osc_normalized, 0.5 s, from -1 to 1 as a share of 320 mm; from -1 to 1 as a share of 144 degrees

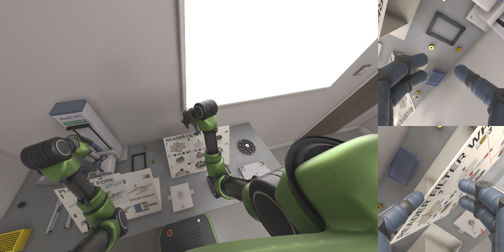R 526 -185 1116, 13 -8 -99, -80 -60 -5, 41, tips 0 -29 145, 12 29 147, -12 29 147. L 503 274 1148, 18 -22 -96, 93 36 10, 32, tips 0 25 146, 12 -24 147, -12 -24 147. Base. Camera 107 -24 1678, 61 -21 -77, -32 -95 0

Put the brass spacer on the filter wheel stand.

[0.048, 0.430, 0.004, -0.003, 0.024, 0.037, 0.56, 0.000, 0.007, 0.002, 0.000, -0.009, 0.002, 0.000, -0.009, 0.002, 0.000, 0.001, 0.000, 0.000, 0.000, 0.000, 0.50, 0.000, 0.000, 0.000, 0.000, 0.000, 0.000, 0.000, 0.000, 0.000, 0.000, 0.000, 0.000]
